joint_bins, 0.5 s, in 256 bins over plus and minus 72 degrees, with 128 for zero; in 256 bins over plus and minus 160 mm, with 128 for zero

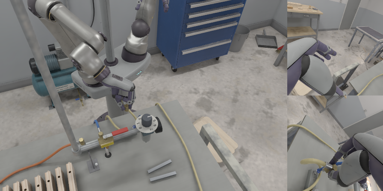R joints -2 -3 113 3 28 -62, 454 -311 1056, 34 -19 -92, 67 73 10, 0, tips 15 39 136, 24 64 138, 5 32 80, -11 28 71. L joints -78 -7 100 120 -90 -47, 253 42 1262, 55 -52 -66, -68 -74 2, 106, tips 17 12 136, 28 -115 137, 5 -116 138, -18 -116 134. Camera 891 -684 1754, -46 49 -74, 72 69 2

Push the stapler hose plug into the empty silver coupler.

145 137 121 148 124 97 0 128 128 128 128 128 128 128 128 128 128 128 128 128 128 128 128 128 128 255 128 128 128 128 128 128 128 128 128 128 128 128
